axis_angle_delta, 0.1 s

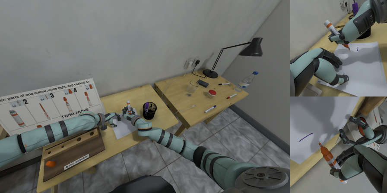R 573 -78 78, 94 -26 -21, 23 96 -15, 14, tips 13 25 104, 17 52 105, 3 52 106. L 522 11 27, -22 -36 -91, -81 59 -4, 30, tips 12 -18 105, 18 -61 105, 4 -61 106. Base. Camera 197 -28 617, 62 -26 -74, -31 -95 7

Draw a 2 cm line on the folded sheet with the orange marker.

right position: 0.1 -0.1 -0.4; gripper: 0.0; thumb: 0.2 1.8 -0.6; index: 0.0 -1.1 -0.4; middle: 0.1 -0.7 -0.3
left position: 0.0 0.1 -0.8; rotation: -0.65 0.33 -0.68 0.8; gripper: 3.0; thumb: 0.0 0.1 0.0
